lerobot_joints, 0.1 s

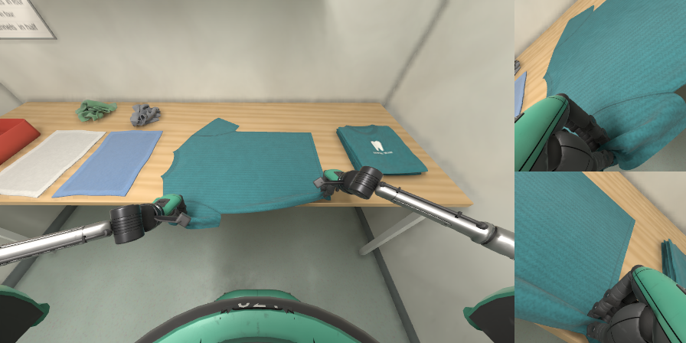R joints 30 63 -53 114 27 -57 57, 461 -247 845, 0 0 -100, 100 -1 0, 0, tips 14 36 125, 21 51 126, 3 50 125, -12 47 122, -28 49 109. L joints 33 80 -70 132 14 -53 78, 361 248 844, 1 -1 -100, -100 0 -1, 1, tips 14 -37 125, 21 -53 126, 4 -53 126, -13 -47 122, -27 -48 110. Torso joints 317. Base. Head 0 46. Camera 104 0 1371, 66 0 -76, 0 -100 0
{"right_j1.pos": 30.0, "right_j2.pos": 62.9, "right_j3.pos": -53.0, "right_j4.pos": 114.2, "right_j5.pos": 27.1, "right_j6.pos": -56.8, "right_j7.pos": 57.3, "right_grip.pos": 0, "right_thumb_x.pos": 14.4, "right_thumb_y.pos": 36.3, "right_thumb_z.pos": 125.4, "right_index_x.pos": 21.2, "right_index_y.pos": 50.9, "right_index_z.pos": 125.8, "right_middle_x.pos": 3.0, "right_middle_y.pos": 49.9, "right_middle_z.pos": 125.3, "right_ring_x.pos": -12.5, "right_ring_y.pos": 46.9, "right_ring_z.pos": 122.0, "right_little_x.pos": -28.0, "right_little_y.pos": 48.6, "right_little_z.pos": 109.2, "left_j1.pos": 32.5, "left_j2.pos": 79.7, "left_j3.pos": -70.1, "left_j4.pos": 132.2, "left_j5.pos": 13.9, "left_j6.pos": -53.2, "left_j7.pos": 78.5, "left_grip.pos": 1, "left_thumb_x.pos": 14.4, "left_thumb_y.pos": -37.1, "left_thumb_z.pos": 125.3, "left_index_x.pos": 20.6, "left_index_y.pos": -53.0, "left_index_z.pos": 126.1, "left_middle_x.pos": 3.7, "left_middle_y.pos": -52.7, "left_middle_z.pos": 125.5, "left_ring_x.pos": -12.8, "left_ring_y.pos": -46.8, "left_ring_z.pos": 121.9, "left_little_x.pos": -27.2, "left_little_y.pos": -48.4, "left_little_z.pos": 109.6, "t1.pos": 317.4, "forward.pos": 0.0, "left.pos": 0.0, "turn_left.pos": 0.0, "pan.pos": 0.1, "tilt.pos": 45.8}

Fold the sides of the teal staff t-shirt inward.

{"right_j1.pos": 30.6, "right_j2.pos": 63.4, "right_j3.pos": -53.9, "right_j4.pos": 114.6, "right_j5.pos": 27.6, "right_j6.pos": -56.9, "right_j7.pos": 57.6, "right_grip.pos": 0, "right_thumb_x.pos": 20.0, "right_thumb_y.pos": 74.1, "right_thumb_z.pos": 106.6, "right_index_x.pos": 19.1, "right_index_y.pos": 29.3, "right_index_z.pos": 115.7, "right_middle_x.pos": 4.7, "right_middle_y.pos": 40.5, "right_middle_z.pos": 120.4, "right_ring_x.pos": -12.5, "right_ring_y.pos": 47.7, "right_ring_z.pos": 122.0, "right_little_x.pos": -27.8, "right_little_y.pos": 49.4, "right_little_z.pos": 109.1, "left_j1.pos": 32.2, "left_j2.pos": 80.1, "left_j3.pos": -70.2, "left_j4.pos": 132.6, "left_j5.pos": 13.6, "left_j6.pos": -53.2, "left_j7.pos": 78.8, "left_grip.pos": 0, "left_thumb_x.pos": 16.6, "left_thumb_y.pos": -52.8, "left_thumb_z.pos": 119.5, "left_index_x.pos": 20.0, "left_index_y.pos": -43.7, "left_index_z.pos": 122.7, "left_middle_x.pos": 4.1, "left_middle_y.pos": -48.5, "left_middle_z.pos": 123.4, "left_ring_x.pos": -12.8, "left_ring_y.pos": -46.6, "left_ring_z.pos": 121.8, "left_little_x.pos": -27.2, "left_little_y.pos": -48.4, "left_little_z.pos": 109.6, "t1.pos": 317.5, "forward.pos": 0.1, "left.pos": 0.0, "turn_left.pos": 0.0, "pan.pos": 0.0, "tilt.pos": 45.8}
